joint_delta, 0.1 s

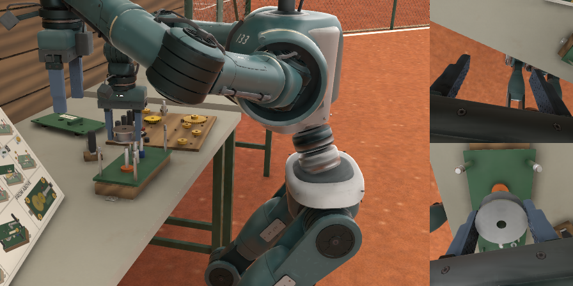R joints 93 17 -93 101 -87 88 -6, 403 -5 133, 0 0 -100, 100 0 0, 57. L joints 119 62 -92 100 -72 110 -138, 417 322 317, 0 0 -100, 0 -100 0, 80. Torso joints 342. Base. Camera 118 1154 559, 5 -93 -35, -100 -6 2

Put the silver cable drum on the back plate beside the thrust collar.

R494501496503493495501491 B500500500
